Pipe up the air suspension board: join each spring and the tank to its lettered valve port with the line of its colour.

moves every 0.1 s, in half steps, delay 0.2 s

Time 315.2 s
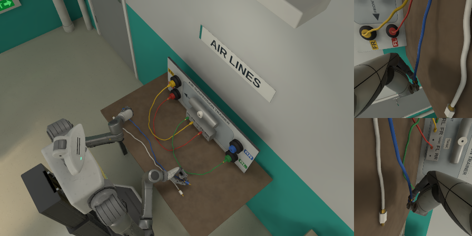C560 R521903371574556463544503590002t516536634i522560637m507549567r489547560e463893285 L414904493466556576408498461002t516463634i523439637m507451568r489454560e328896425

R552442478501476507500t505529488i503471486 L556446436491528502500t504471488i506531486e540506524
R548446486501476507500t506532485i502467483 L563452438493526501500t505467485i507533483e556508521
R544448490501478507500t506535483i506465481 L570458437493526501500t505464483i507536481
R542452494501478507500t507538481i508462479 L574464439491528502500t506461480i508540477
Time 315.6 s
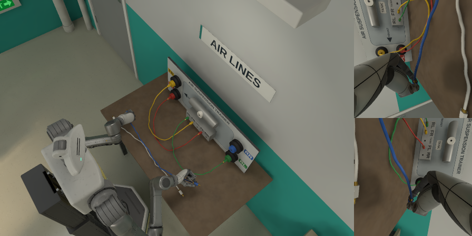C560 R531892367576560475529504596002t516536634i517560636m507549567r489547560e476883274 L424893480480560578403495478002t516463634i517439637m507451568r489454560e336897429

R540456498501476507500t507538481 L578468441491528502500t506462481
R537458501499476508500t507537481 L581472444490528500500t506462481
R535460505499476508500t507537482 L582474446490528500500t506462481i508540478
R532462510501476507500 L582478449493528501500t506462481
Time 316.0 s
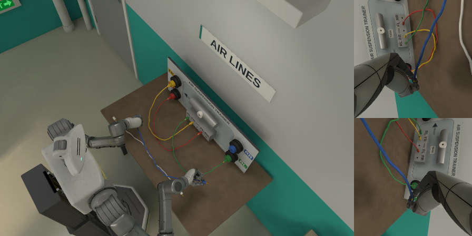C560 R542882367575565489509506599001t516537633i517560637m507549567r489547560e488870267 L444885466497564576400493502001t516463634i518439637m507451568r489454560e353899432

R530464512501478507500 L583482450492528499500t506462481
R528466516501478507500 L585484452490528500500t506463481
R525470518501476507500 L586486453490528500500t506463481
R525470521502476509500 L587490455492528499500t506463481e569476534
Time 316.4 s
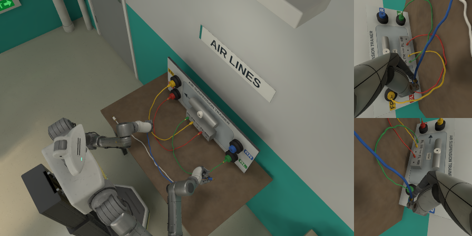C560 R549874371572569502492506599002t516537633i517560637m507549567r489547560e498857263 L464881454511569572403492523001t517462634i517439637m507451568r489454560e370897434

R522472524502476509500 L588492456492528499500t506463481e563468549
R520472528499476508500 L588496459490528500500t506463481e562470535
R520474528499478508500 L589500461490528500500t506463481e560466536
R518476529501478507500 L591504462490528500500t506463481e558460546
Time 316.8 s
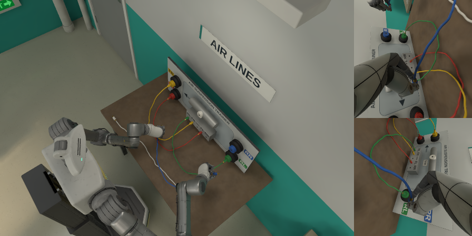C560 R554869376567573514474505596002t516537633i517560637m507549567r489547560e506844263 L484880444524573564410493542001t517462633i517438637m507451568r489454560e385892441

R518478532501476507500 L592510467490528500500t506463481e556462534
R518478535501476507500 L593514471489528499500t506463481
R517478533499476508500 L592522474490530498500t506463481e549462525
R518480535500476510500 L589530479490530498500t506463481e546452537
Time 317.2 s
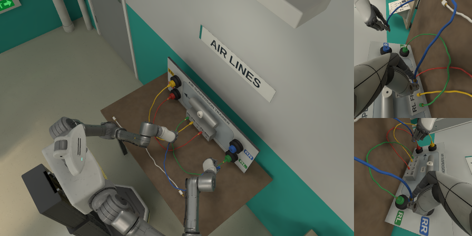C560 R558865383560576524459504591002t516537633i517560637m507549567r489547560e513834268 L503882436534576555419494558001t517462633i517438637m507451568r489454560e398884447

R518482537500478510500t507537481i508462479 L583542491489528499500t506463481e541456531
R517484540501478507500 L578552501489528499500t506463481e540464517
R518486537499480506500 L569552508492524499500t506463481
R518488535499484506500 L560544513493520498500t506463481
